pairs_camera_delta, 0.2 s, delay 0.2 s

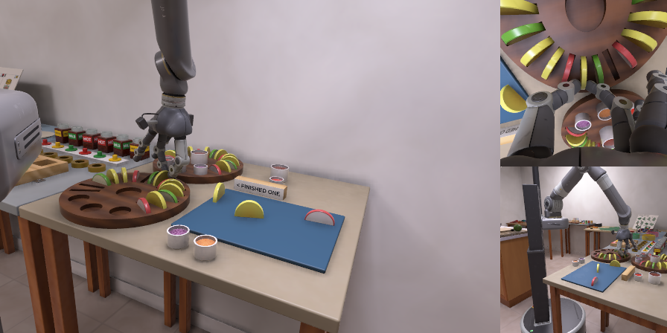R -222 9 860, -15 93 33, -74 -32 59, 6, tips 0 -16 176, 30 113 166, 0 12 178, -30 113 166. Base. Camera 333, 7 -95 -29

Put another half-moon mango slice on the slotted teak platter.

position x=+0 y=+3 z=+1 rotation rx=+0.1 ry=+0.0 rz=-0.1 grip=+1 thumb thumb_x=+0 thumb_y=-1 thumb_z=+0 index index_x=+0 index_y=+0 index_z=+0 middle middle_x=+0 middle_y=+1 middle_z=+0 ring ring_x=+0 ring_y=+0 ring_z=+0 | base forward=+0 left=+0 turn_left=+0.0
